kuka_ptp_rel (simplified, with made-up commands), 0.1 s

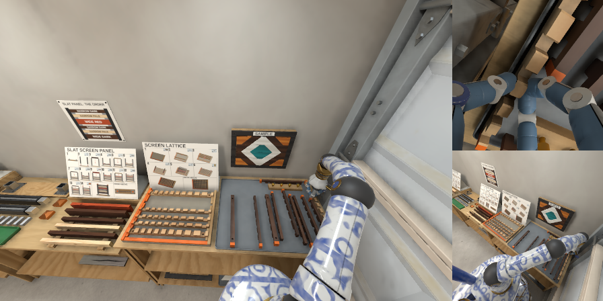R joints 39 62 19 57 -19 64 -111, 590 -314 30, 0 0 -100, 0 100 0, 4, tips 0 -20 145, 5 2 146, -5 2 146. Torso joints 509. Base. Camera 27 154 748, 80 3 -60, 4 -100 0

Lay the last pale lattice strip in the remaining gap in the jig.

PTP_REL {A1 0.04, A2 -0.55, A3 0.09, A4 -0.04, A5 0.11, A6 0.58, A7 -0.06}
GRIP(22.6)
